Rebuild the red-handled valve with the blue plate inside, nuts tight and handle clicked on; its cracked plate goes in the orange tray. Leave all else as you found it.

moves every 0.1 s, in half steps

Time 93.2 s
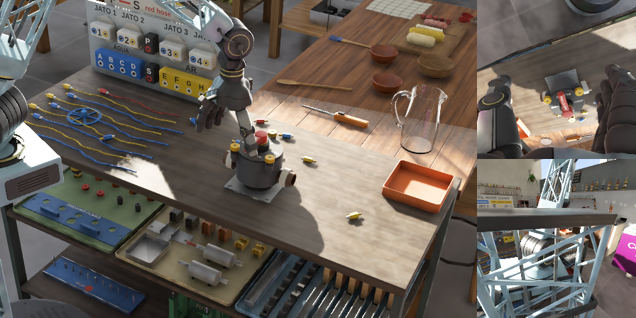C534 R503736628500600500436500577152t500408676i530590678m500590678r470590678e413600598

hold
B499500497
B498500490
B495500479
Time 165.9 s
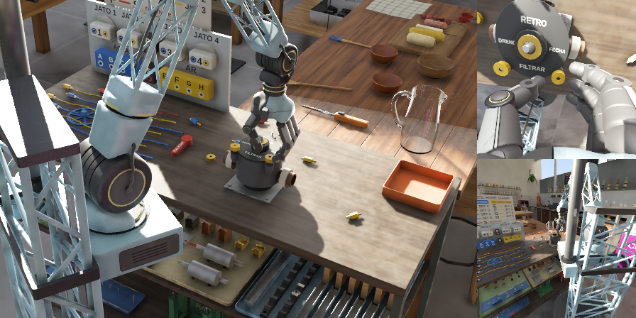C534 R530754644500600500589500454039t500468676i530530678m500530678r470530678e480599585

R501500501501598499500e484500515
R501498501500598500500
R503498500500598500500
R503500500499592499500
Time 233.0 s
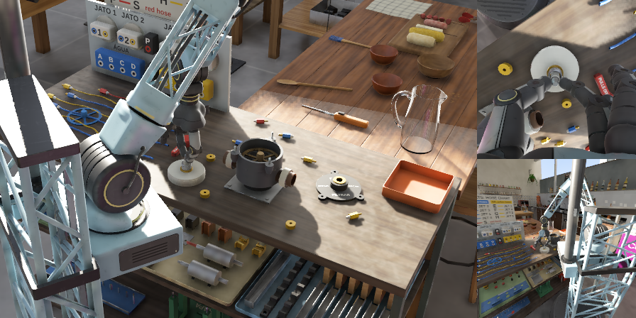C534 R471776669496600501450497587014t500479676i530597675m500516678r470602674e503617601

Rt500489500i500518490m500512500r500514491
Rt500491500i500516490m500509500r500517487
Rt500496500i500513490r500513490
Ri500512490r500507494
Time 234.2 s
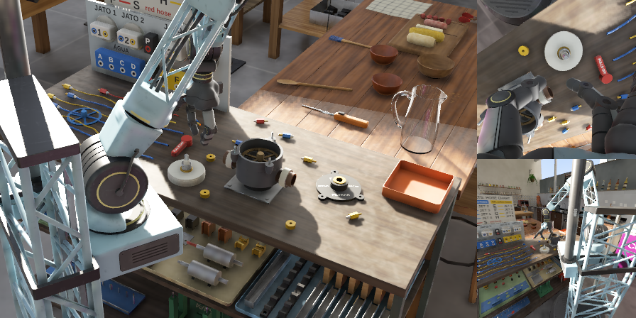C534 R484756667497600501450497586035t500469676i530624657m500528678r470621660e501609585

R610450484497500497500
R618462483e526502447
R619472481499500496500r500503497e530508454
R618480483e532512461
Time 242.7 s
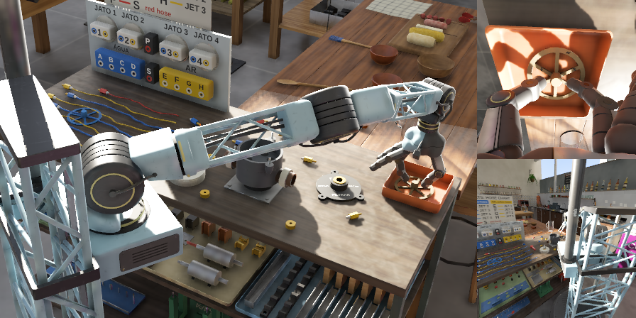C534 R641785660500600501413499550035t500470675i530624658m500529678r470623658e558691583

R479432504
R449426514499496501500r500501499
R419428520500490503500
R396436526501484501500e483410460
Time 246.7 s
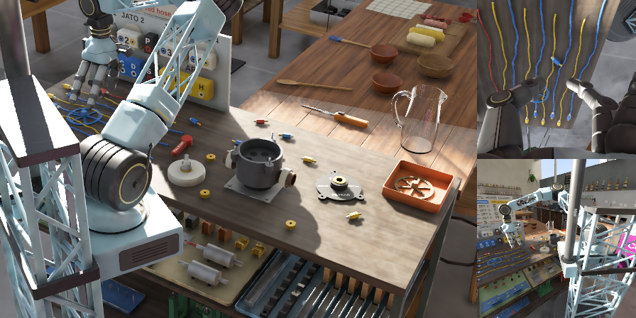C534 R405750714500600499460500408035t500470675i530624657m500528678r470624657e490645642

R469522508
R489514503
R497506500
hold
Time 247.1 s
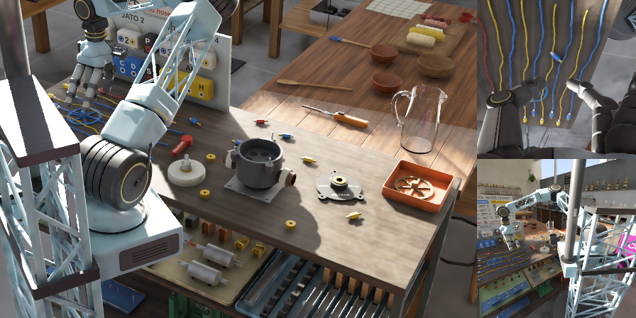C534 R402753715500600500461500408035t500470675i530624657m500528678r470624657e487647645

hold
hold
R493504513
R483512528
R468522548
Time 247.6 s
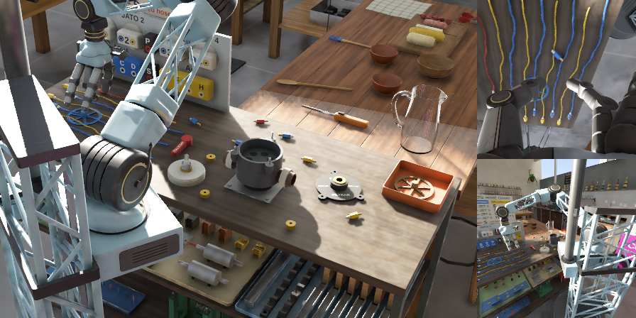C534 R401754717500600500461500408035t500470675i530624657m500528678r470624657e486648647

R460530562
R448538576500498500500e441560557
R444546586e433572563
R441552588501496499500e426578561
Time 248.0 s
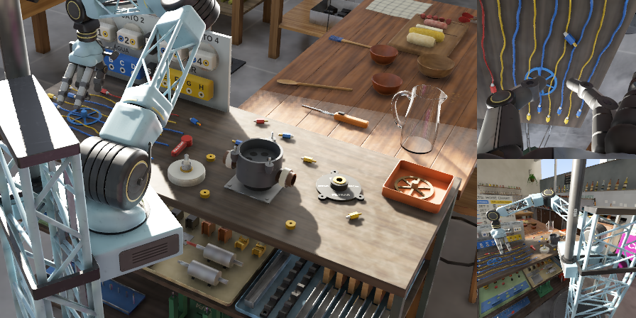C534 R391761732500600499461499408035t500470675i530624657m500528678r470624657e474660658

R444554583
R453554569
R464550555503498500500
R478542532
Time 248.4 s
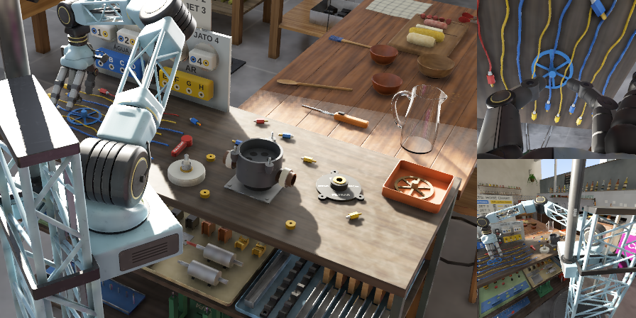C534 R381772746500600498463499407035t500470675i530624657m500528678r470624657e460674667

R490534515
R499518504
hold
hold
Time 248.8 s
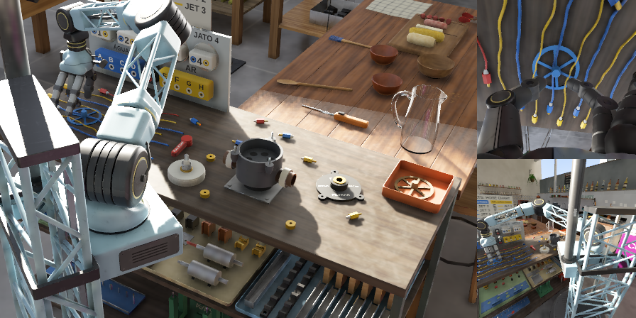C534 R380777748500600499463499407035t500470675i530624657m500528678r470624657e458677668

hold
R500500500
R500502500
R499514499500490500500
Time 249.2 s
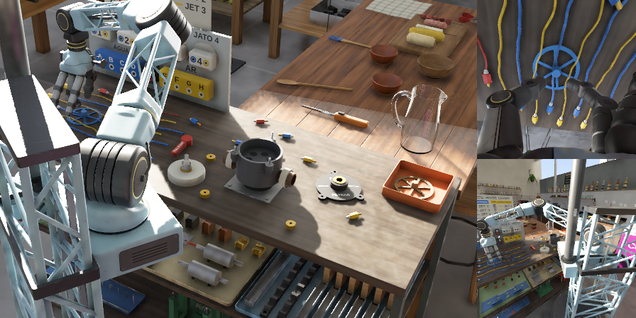C534 R380777748500600500464500407035t500470675i530624657m500528678r470624657e458677668

R499528499500480500500
R499544499500482500500
R500548500501490501500t500501500m500498500e503530509
R500542500t500504500m500495500e504528507
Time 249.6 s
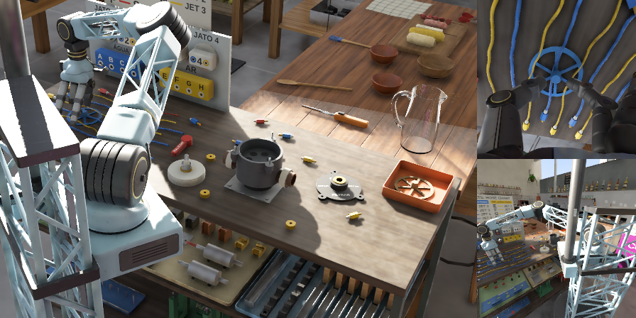C534 R379786748500600500474500403034t500470675i530624657m500528678r470624657e458681670

R500530500t500508500m500492500e503522506
R500514500t500510500m500489500
R500506497t500502500m500496499r500500501
R501500499t500506498i500496503m500489496r500496504
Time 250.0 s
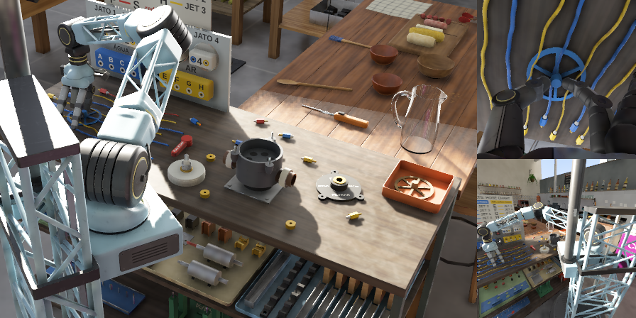C534 R379789748500600500474500404020t500477676i530624657m500520678r470625657e458684670

Rt500511496i500493506m500483493r500493506
Rt500514495i500493506m500480492r500493506
Ri500492506r500492506
Ri500492506r500492506
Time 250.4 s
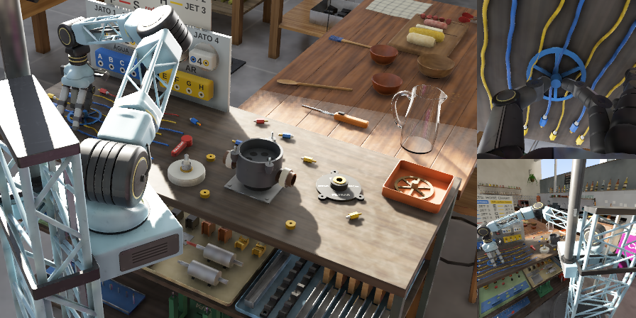C534 R379789748500600500474500404016t500478675i530615665m500518677r470616664e458684670

Ri500492506r500492506
Ri500492505r500492505
Ri500492505r500492505
Rt500513495i500493504r500492505
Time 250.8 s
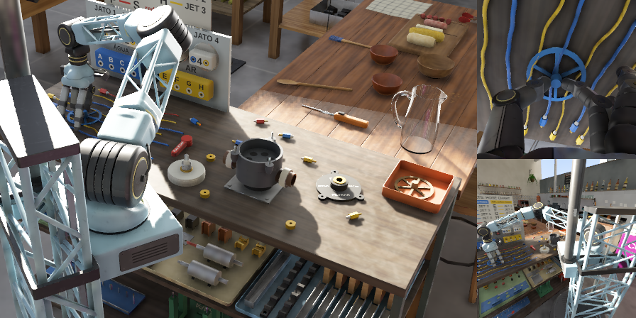C534 R379789748500600500474500404016t500478675i530606671m500518677r470606671e458684670

R500492500i500493504r500492505
R500478500
R510462493
R528454480i500497501
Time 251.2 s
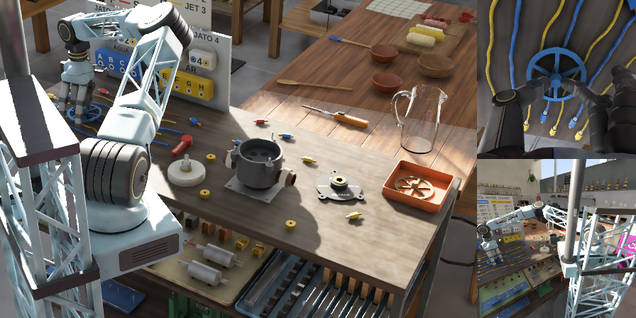C534 R381784748500600500474500404016t500478675i530600674m500518677r470600675e459682669

R556452465500508500500
R581456451500520500500i500497501e578440463
R597460442500534500500i500496501e591436453
R604462435499542501500e594434444
